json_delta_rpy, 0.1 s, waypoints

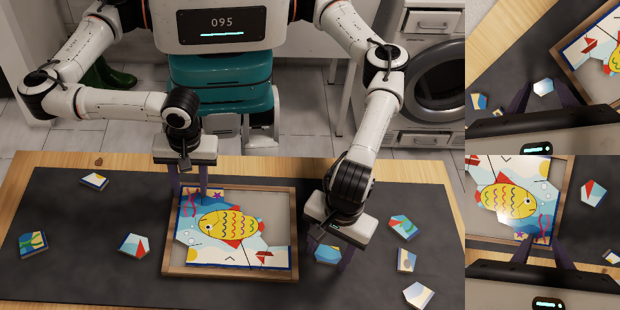R 439 -97 50, 0 0 -100, -14 -99 0, 48. L 618 183 28, 0 0 -100, -62 -78 0, 62. Base. Camera 1073 -55 916, -64 6 -76, 9 100 0

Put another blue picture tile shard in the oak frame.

{"right": {"position": {"x": -0.2, "y": -0.2, "z": 0.8}, "rotation": {"roll": 0.1, "pitch": 0.1, "yaw": 0.4}, "grip": 0.42}, "left": {"position": {"x": 0.0, "y": -0.2, "z": -0.4}, "rotation": {"roll": 0.0, "pitch": 0.2, "yaw": 0.7}, "grip": 0.34}, "base": {"forward": 0.0, "left": -0.1, "turn_left": 0.0}}
